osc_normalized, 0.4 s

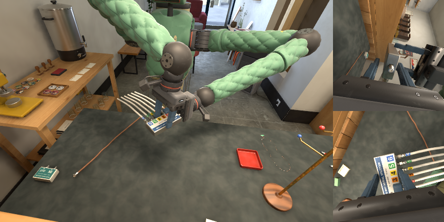R 842 79 1030, 15 -13 -98, -69 -72 -1, 55. L 810 86 1013, 72 -70 0, 0 0 100, 50. Camera 1231 132 1407, -75 -8 -65, -13 99 3

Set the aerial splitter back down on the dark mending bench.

[0.104, -0.106, -0.003, -0.006, -0.001, 0.012, 0.19, -0.244, 0.231, 0.019, 0.000, 0.000, -0.001, 0.08]
